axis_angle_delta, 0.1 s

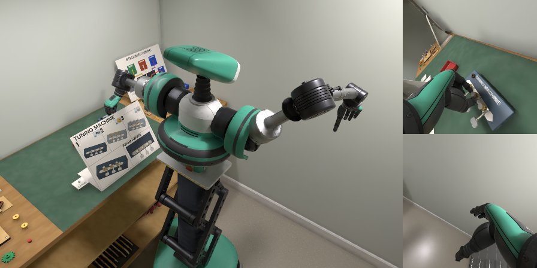R 391 -450 418, 0 0 -100, 100 0 0, 96, tips 15 -12 123, 21 106 124, 4 106 125, -13 107 122, -28 104 102. L 116 771 57, -1 0 -100, 97 -23 -1, 2, tips 15 -35 124, 16 -61 125, 6 -43 75, -10 -40 66, -21 -39 59. Base. Camera -746 -526 1092, 64 44 -62, 60 -80 5

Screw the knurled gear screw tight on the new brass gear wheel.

right position: 0.0 0.0 0.0
left position: 0.0 0.1 0.0; rotation: 0.00 -0.02 -1.00 3.7; gripper: 0.0; thumb: 0.0 -0.3 -0.1; index: 0.1 0.3 -0.1; middle: 0.0 0.0 0.0; ring: 0.0 -0.1 0.0; little: 0.0 0.0 0.0
